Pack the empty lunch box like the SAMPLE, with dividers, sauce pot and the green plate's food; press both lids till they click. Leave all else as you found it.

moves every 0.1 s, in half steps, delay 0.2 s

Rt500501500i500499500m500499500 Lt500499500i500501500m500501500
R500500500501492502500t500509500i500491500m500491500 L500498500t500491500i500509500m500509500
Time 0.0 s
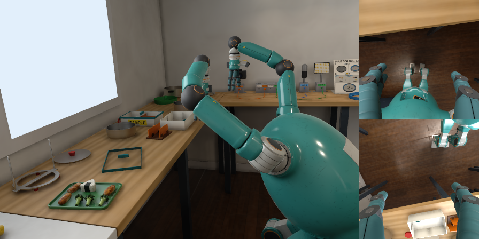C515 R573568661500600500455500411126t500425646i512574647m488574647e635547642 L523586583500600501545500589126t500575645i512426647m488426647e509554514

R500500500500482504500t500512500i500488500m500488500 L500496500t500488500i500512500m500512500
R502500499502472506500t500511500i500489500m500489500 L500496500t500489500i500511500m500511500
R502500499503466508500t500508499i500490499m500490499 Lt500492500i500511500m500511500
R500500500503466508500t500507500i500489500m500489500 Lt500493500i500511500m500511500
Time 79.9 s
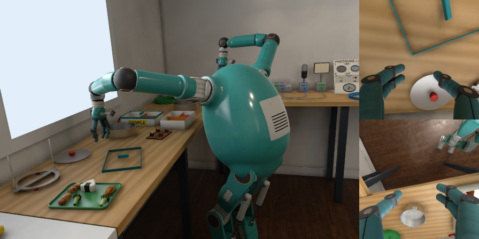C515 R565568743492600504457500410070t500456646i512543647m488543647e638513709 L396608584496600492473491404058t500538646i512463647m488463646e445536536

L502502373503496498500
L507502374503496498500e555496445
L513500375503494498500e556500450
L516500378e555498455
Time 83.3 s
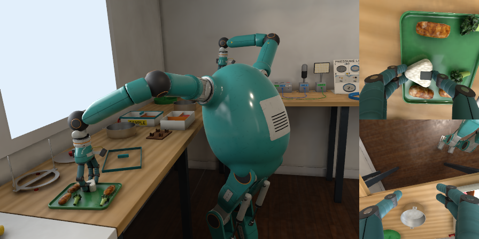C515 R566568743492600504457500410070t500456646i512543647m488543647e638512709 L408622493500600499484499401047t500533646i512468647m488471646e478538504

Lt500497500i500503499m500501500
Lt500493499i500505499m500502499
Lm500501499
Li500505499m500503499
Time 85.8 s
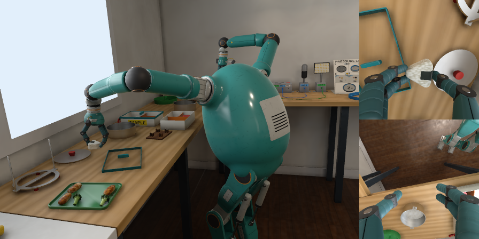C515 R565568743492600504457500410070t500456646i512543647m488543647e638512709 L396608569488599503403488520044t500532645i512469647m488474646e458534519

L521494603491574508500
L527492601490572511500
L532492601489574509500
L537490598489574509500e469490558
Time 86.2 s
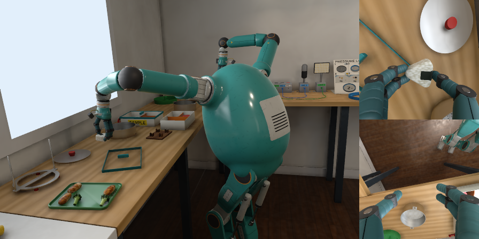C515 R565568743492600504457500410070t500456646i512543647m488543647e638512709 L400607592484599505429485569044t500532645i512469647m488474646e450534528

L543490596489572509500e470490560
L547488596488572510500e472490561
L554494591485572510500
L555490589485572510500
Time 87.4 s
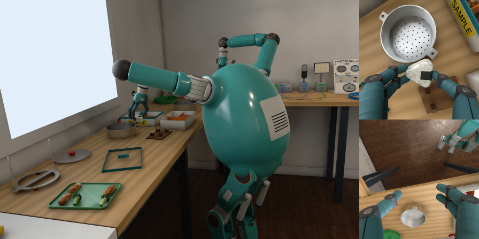C515 R565568743492600504457500410070t500456646i512543647m488543647e638512709 L436601651471595509574516565043t500532645i512469647m488474646e436529575

L584502565483558511500
L585504562485556510500e531492596
L587504561484552508500e540488596
L586504559484548508500
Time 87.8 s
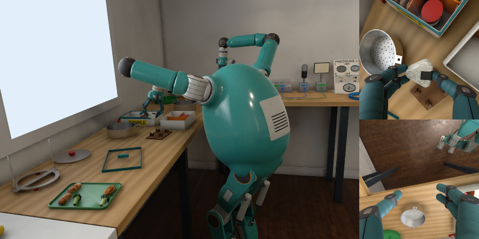C515 R565568743492600504457500410070t500456646i512543647m488543647e638512709 L454602666468594510593530523043t500532645i512469647m488474646e439528596

L583504556487546509500
L564508540489534505500
L542502528493520504500
L519500514497510502500
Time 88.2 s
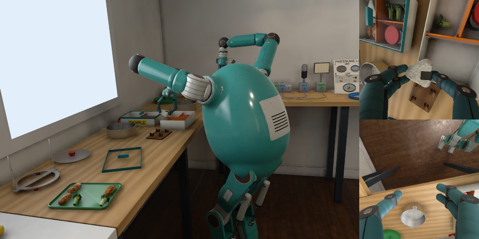C515 R566568743492600504457500410070t500456646i512543647m488543647e637512709 L473603678465593511592536483043t500532645i512469647m488474646e448527616

hold
hold
L499500498
L499504498
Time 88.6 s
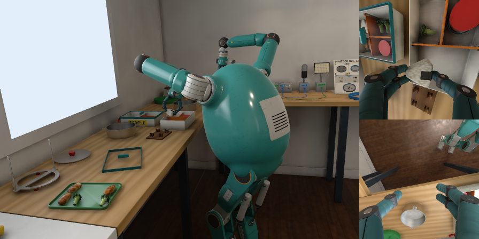C515 R566568743492600504457500410070t500456646i512543647m488543647e638512709 L478603682464593511589538473043t500532645i512469647m488474646e452527622

L503516498
L505532497
L503550498
L502560499
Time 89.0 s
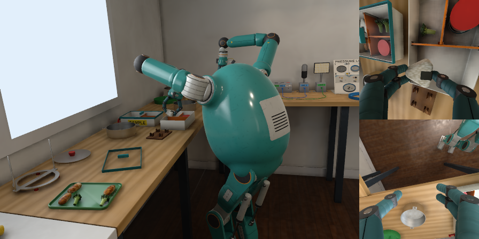C515 R566568743492600504457500410070t500456646i512543647m488543647e638512709 L479605682464593511589537473043t500532645i512469647m488474646e452528622

L500554500
L500538500
L502528499
L500520500t500496500i500504500m500502500e505504508
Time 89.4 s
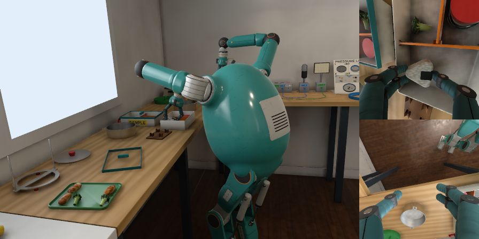C515 R565569743492600504457500410070t500456646i512543647m488543647e638512709 L479616682464593511589537473043t500532645i512469647m488474646e452535625

L500512500t500499500i500501500m500501500e503500505
Lt500501500i500499500m500499500
Lt500503500i500498500m500498500
hold
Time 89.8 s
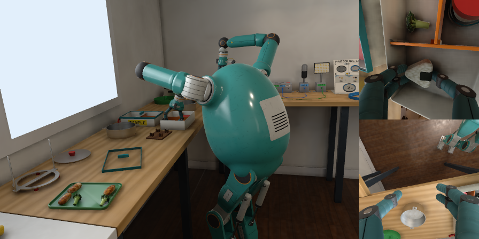C515 R566569743492600504457500410070t500456646i512543647m488543647e638512709 L479621682464593511589537473044t500532645i512468647m488474647e452537626

hold
Lt500499500
hold
hold
L500480500i500501499
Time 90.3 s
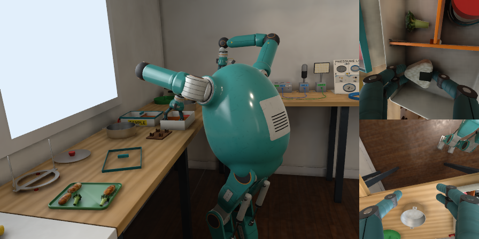C515 R566568743492600504457500410070t500456646i512543647m488543647e638512709 L479621682464593511589537473048t500534645i512466647m488472647e452537626

L500456500m500500499
L497430499
L493418493500496500500t500496500i500504500m500504500
L470436472503486498500
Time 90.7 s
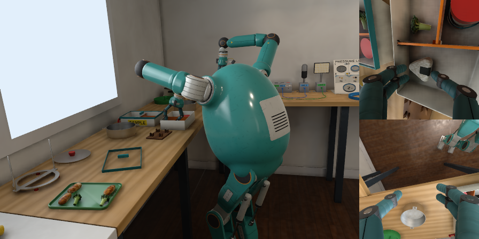C515 R566568743492600504457500410070t500456646i512543647m488543647e638512709 L479615682464593511589537473047t500533645i512467646m488472646e452534625

L444464446508476495500t500496501i500504501
L422486424512466492500t500496500i500504500
L412494411513460491500t500496500i500505500e450492382
L412498404513456491500t500499500i500501500
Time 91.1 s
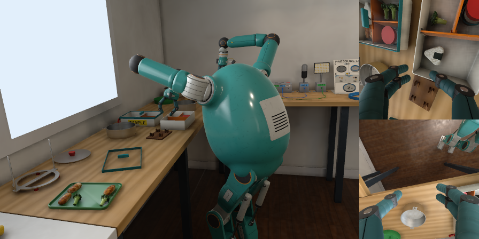C515 R566569743492600504457500410070t500456646i512543647m488543647e638512709 L471603673465593511592536487039t500529645i512471647m488475646e447527614

L417498404513454491500t500496499i500503499m500503499
L420502402513452491500t500498500i500502500m500500501
L418502398513450491500t500497500m500501500
L422502398513448491500t500495499i500504499m500503499e507506367
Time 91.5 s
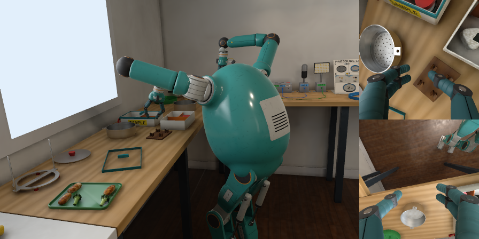C515 R566569743492600504457500410070t500456646i512543647m488543647e638512709 L451602653469594510593529522033t500526645i512474646m488477646e437527587

L426504396515446490500t500500501i500501500m500499500
L430506395515444490500t500501500m500499500
L431510390513442491500i500499501
L436510389513442491500
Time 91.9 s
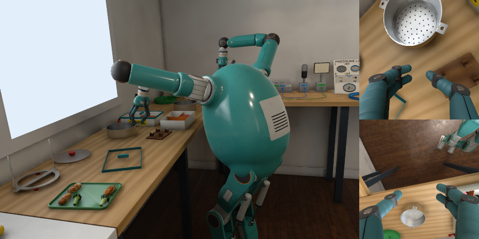C515 R566568743492600504457500410070t500456646i512543647m488543647e638512709 L435603630472596509578517560029t500523645i512477646m488478646e438529556

L439512387512442490500t500501500
L444510386512442490500
L444510384512442492500
L449510383512440492500e558514432
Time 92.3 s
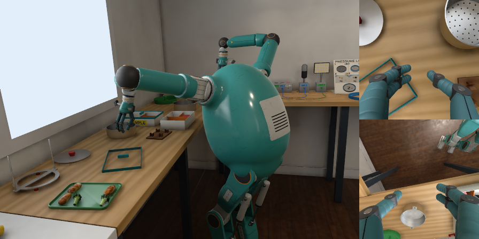C515 R566568743492600504457500410070t500456646i512543647m488543647e638512709 L421606606476597508546504589032t500525645i512476647m488476646e448533532

L453510383511442491500
L456508381511442491500
L460506376509440492500
L464504378507442493500e547508465
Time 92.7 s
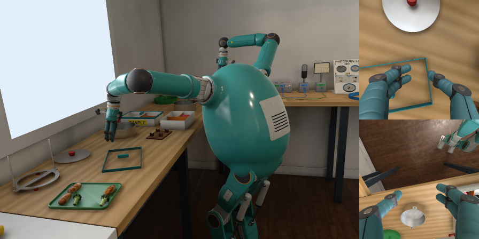C515 R565568743492600504457500410070t500456646i512543647m488543647e638512709 L409608580480598507503493600032t500525645i512476647m488476646e461536516

L468502376507444493500e539510472
L471502374507444493500e535506477
L474500374507446493500e530502483
L478502374505446492500e523504488
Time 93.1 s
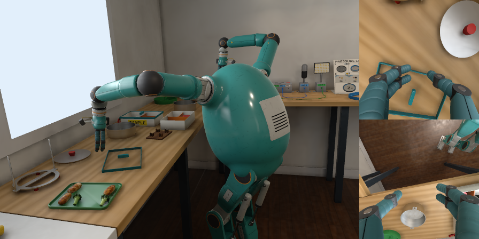C515 R566568743492600504457500410070t500456646i512543647m488543647e638512709 L402608552483598506459488591032t500525645i512476647m488476646e471537508

L484502375505448492500e515506490
L485504374504452495500e510504494
L489506372504454495500e503504498
L492506377504456495500e494506502
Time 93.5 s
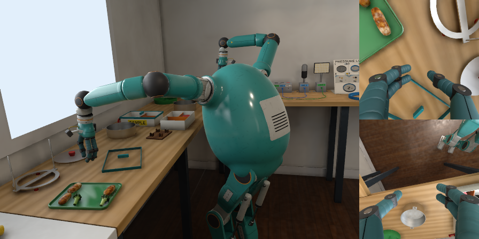C515 R566568743492600504457500410070t500456646i512543647m488543647e638512709 L397609524487599505426487566032t500525645i512476647m488476646e476538505

L493506386502462496500e484508505
L495504411501472497500
L496502446499482498500
L499500472
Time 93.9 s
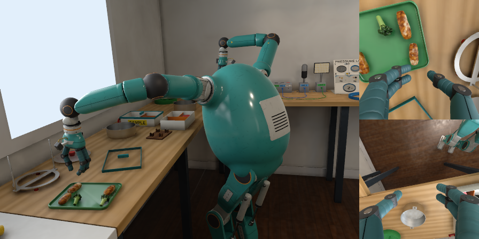C515 R566568743492600504457500410070t500456646i512543647m488543647e638512709 L395611498490599504409489541032t500525645i512476647m488476646e475540505

hold
hold
hold
L497520502496500491500
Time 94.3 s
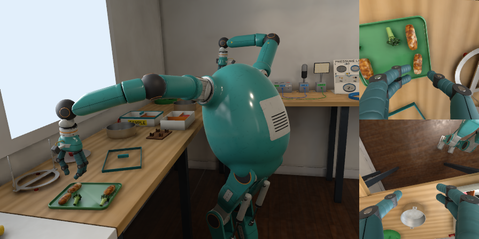C515 R566568743492600504457500410070t500456646i512543647m488543647e638512709 L395611493490599504407489536032t500525645i512476647m488476646e473540506

L495540503494500483500
L492550503496500486500
L496554500497498492500
L499544498
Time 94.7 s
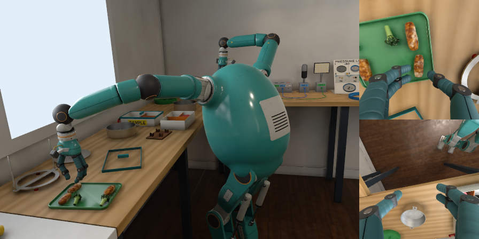C515 R566568743492600504457500410070t500456646i512543647m488543647e638512709 L395616494498600501407498536032t500525645i512476647m488476646e468540509

L500528500
L500512500
hold
Lt500496500i500505500m500504500
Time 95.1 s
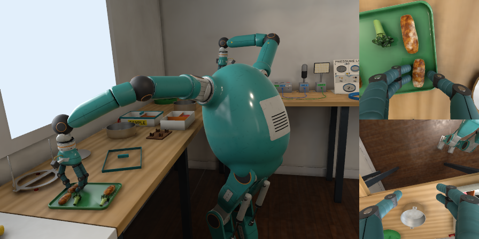C515 R566568743492600504457500410070t500456646i512543647m488543647e638512709 L394624493500600500406500535032t500525645i512476647m488476646e462542513

hold
Lm500504500
Lt500496500i500505500m500504500
Lt500496500i500505500m500504500
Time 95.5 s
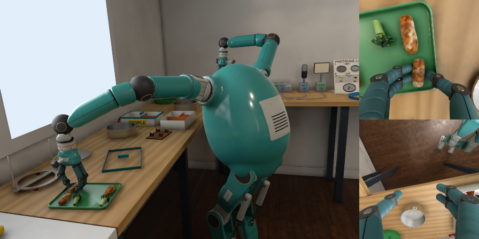C515 R566569743492600504457500410070t500456646i512543647m488543647e638512709 L394624493500600500406500535026t500522645i512479646m488479646e462542513

Lm500504500
Lt500501500i500505500m500504500
Lt500498500i500501500m500501500
Lt500494498i500503499m500502499
hold
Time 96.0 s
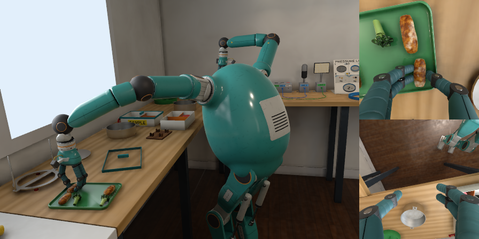C515 R566569743492600504457500410070t500456646i512543647m488543647e638512709 L394624493500600500406500535021t500521645i512483647m488483647e462542513

Li500504499m500503499
hold
hold
L501484502
L500462507e517498486
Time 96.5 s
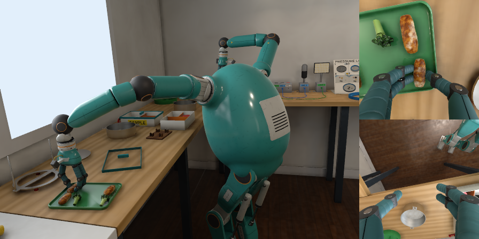C515 R566569743492600504457500410070t500456646i512543647m488543647e638512709 L394624493500600500406500535020t500520645i512483646m488483646e462542513

L506442532498506501500e531494475
L512432559496514500500e540486474
L519444588494520502500
L522468612494522502500
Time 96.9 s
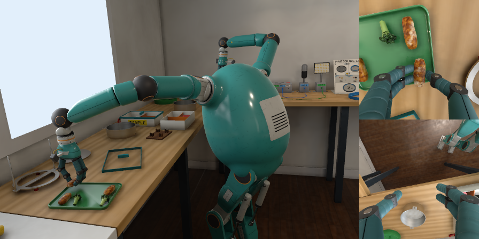C515 R565568743492600504457500410070t500456646i512543647m488543647e638512709 L395617496500600500407500537020t500519645i512483647m488483646e466541510

L527486623494524502500e516492492
L531496623494526502500e508494497
L535500625493528500500e493496504
L537502624493528500500e481496512
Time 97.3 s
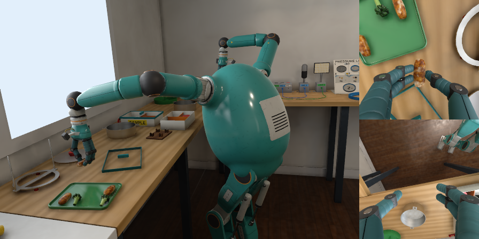C515 R566568743492600504457500410070t500456646i512543647m488543647e638512709 L399608519497600494414501551020t500519645i512483647m488483646e473538507

L537500624493530500500e471494518
L543500622492530498500e464494525
L545496621492530498500e455494534
L547498617491530497500e448494541
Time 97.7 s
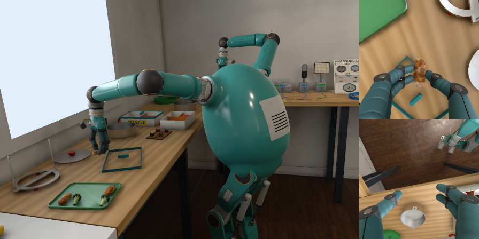C515 R566569743492600504456500410070t500456646i512543647m488543647e638512709 L408608546495599488427504568020t500519645i512483647m488483646e470537509

L547494617492532498500
L552492618489532498500
L556492614488532496500
L557490615490532495500
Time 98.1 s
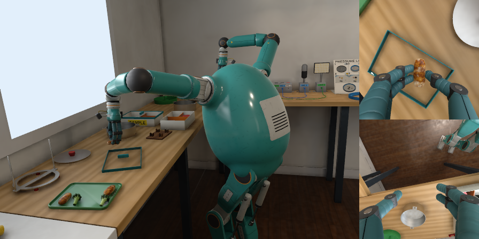C515 R566568743492600504457500410070t500456646i512543647m488543647e638512709 L418607572492598483446510583020t500519645i512483647m488483646e459535518

L558490612490530495500
L561490610488530496500e442488613
L565488608488532496500e452484626
L568488606490530495500e467480633
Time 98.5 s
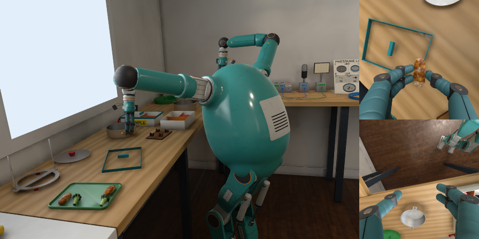C515 R565568743492600504457500410070t500456646i512543647m488543647e638512709 L431605597489596476467520592020t500519645i512483647m488483646e444533538

L570490605488530493500e479480637
L572492604488530493500e490486644
L576494603488528493500e505492644
L578496602488526493500e519496645
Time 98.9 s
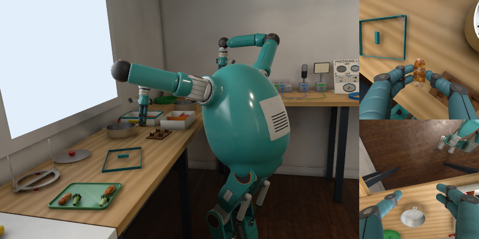C515 R566569743492600504457500410070t500456646i512543647m488543647e638512709 L446603620486594470490529595020t500519645i512483647m488483646e436529568

L581500600488526493500
L584500598488526493500
L585504595490526492500
L587506594490524492500
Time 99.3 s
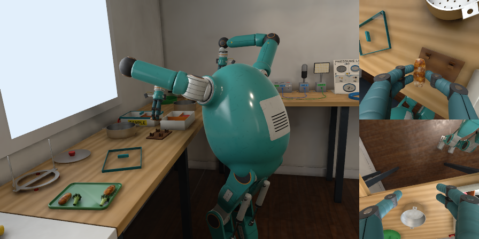C515 R565568743492600504457500410070t500456646i512543647m488543647e638512709 L463602643483592464511538592020t500519645i512483647m488483646e440528600

L586506590490522492500e572514608
L583506585491520494500
L564504563495514496500
L543504541496508498500e547504543
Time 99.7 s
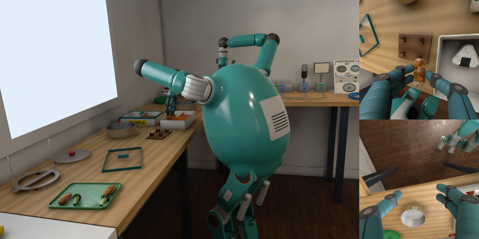C515 R565568743492600504457500410070t500456646i512543647m488543647e637512709 L482603663482589459530545584020t500519645i512483647m488483646e453532626

L520502520499504498500e527494520
hold
hold
hold
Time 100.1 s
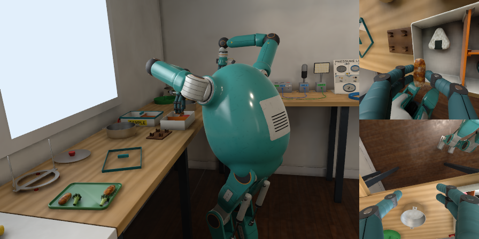C515 R566569743492600504457500410070t500456646i512543647m488543647e638512709 L493603673480588457537547580020t500519645i512483647m488483646e465533637

L500514500
L502532499
L502548499500502500500
L500556500
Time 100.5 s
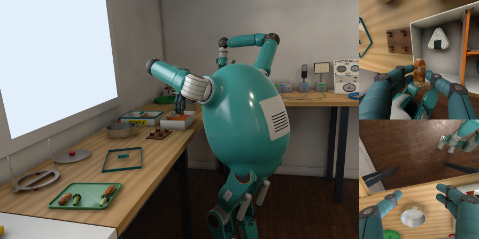C515 R565568743492600504457500410070t500456646i512543647m488543647e638512709 L493604673480588457537547580020t500519645i512483647m488483646e464534637

L500550500
L500538500
L500526500
L500520500t500497499
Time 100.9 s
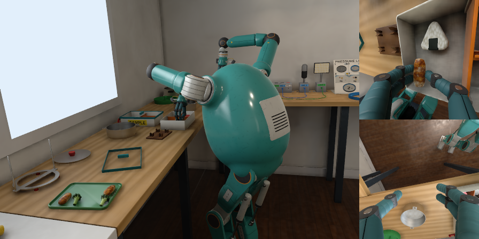C515 R565568743492600504457500410070t500456646i512543647m488543647e638512709 L493615673480588457538547580020t500519645i512483647m488483646e464540639

Lt500499500i500501500m500501500
L500502500t500501500i500499500m500499500
L500500500t500502500i500498500m500498500
Lm500498500
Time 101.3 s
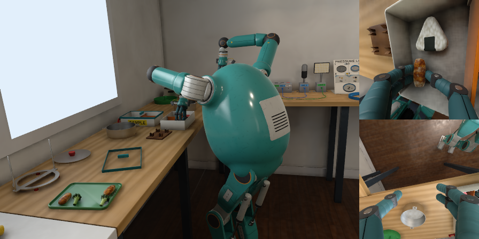C515 R565568743492600504457500410070t500456646i512543647m488543647e638512709 L493620673480588457538547580020t500520645i512483647m488483646e464543640

hold
Li500498500m500498500
Li500498500
hold
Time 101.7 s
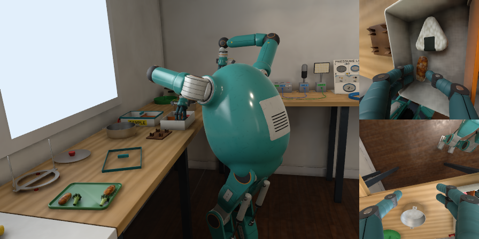C515 R566568743492600504457500410070t500456646i512543647m488543647e638512709 L493620673480588458538547580024t500522645i512481647m488481646e464543640

hold
L500480500m500498500
L500456500
L496432498500498500500
L487422494501494502500t500504500i500496500m500496500
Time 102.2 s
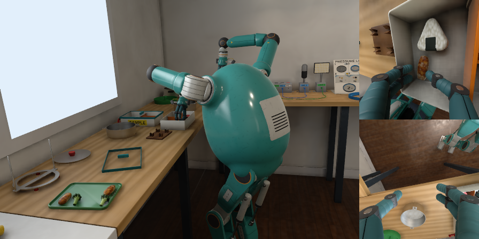C515 R565568743492600504457500410070t500456646i512543647m488543647e638512709 L493617673480588458538547580025t500522645i512479647m488479646e464542639

L458444482505482508500
L425472468510470512500
L400490455513460516500e443470430
L389494450515452519500e442476421
